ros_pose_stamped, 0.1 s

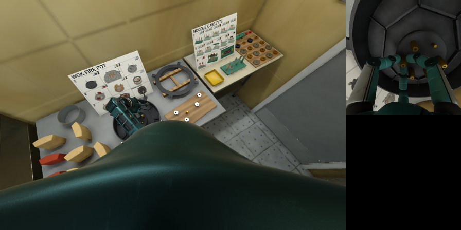R 442 231 58, 2 -2 -100, -87 49 -3, 16, tips 0 -16 151, 14 8 151, -14 8 151. Base. Camera 89 -1 802, 41 -1 -91, -2 -100 0
pose: {position: {x: 0.4419, y: 0.2313, z: 0.0578}, orientation: {x: -0.504, y: 0.863, z: -0.013, w: 0.007}}
gripper: {position: 0.0164}
thumb: {thumb_x: 0.0000, thumb_y: -0.0164, thumb_z: 0.1513}
index: {index_x: 0.0143, index_y: 0.0083, index_z: 0.1512}
middle: {middle_x: -0.0143, middle_y: 0.0083, middle_z: 0.1514}
base: {forward: 0.0000, left: 0.0000, turn_left: 0.000}

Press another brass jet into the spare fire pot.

pose: {position: {x: 0.4419, y: 0.2304, z: 0.0687}, orientation: {x: -0.504, y: 0.863, z: -0.013, w: 0.006}}
gripper: {position: 0.0218}
thumb: {thumb_x: 0.0000, thumb_y: -0.0194, thumb_z: 0.1513}
index: {index_x: 0.0173, index_y: 0.0103, index_z: 0.1512}
middle: {middle_x: -0.0173, middle_y: 0.0103, middle_z: 0.1514}
